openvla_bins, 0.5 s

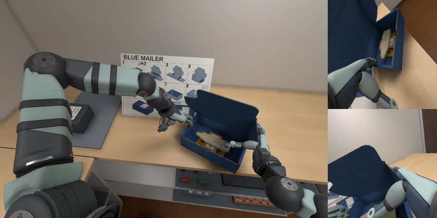R 247 79 506, -55 -32 77, 81 -44 39, 81, tips 12 -31 89, 18 111 89, 5 113 89, -10 113 86. L 47 85 628, -14 71 69, -94 12 -31, 81, tips 13 31 89, 17 -110 90, 1 -111 90, -11 -111 87. Base. Head 28 47. Camera 1414, 0 -68 -73

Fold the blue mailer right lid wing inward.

177 155 101 124 94 75 255 128 128 128 128 130 126 127 127 128 128 128 128 129 115 115 128 128 128 255 128 128 128 128 128 128 129 129 129 128 128 128 128 128 128 128 128
